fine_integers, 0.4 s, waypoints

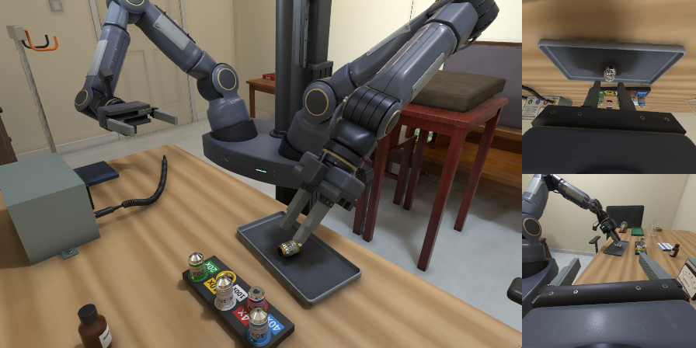R 445 -44 150, -4 100 -7, 100 4 7, 110. L 481 350 53, 57 -26 -78, 41 91 0, 31. Camera 861 565 370, -72 -53 -45, -59 81 -1
44481,-4431,14976,-11952,-13307,-11957,11000,48136,35036,5251,5166,24170,-1851,3073

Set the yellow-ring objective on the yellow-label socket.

44465,-4432,14983,-11937,-13310,-11964,11000,48073,35067,2165,5241,24167,-1878,3073
